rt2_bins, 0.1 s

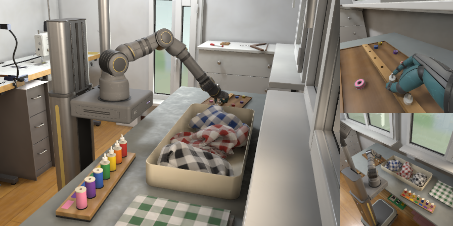R 464 458 31, -25 59 -76, 92 39 0, 15, tips 13 20 105, 13 59 106, 6 37 62. Base. Camera 733 -1362 580, -28 91 -32, 95 30 2

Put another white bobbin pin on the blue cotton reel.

0 128 128 128 128 128 128 231 128 128 128 128 128 128 128 128 128 128 128 128
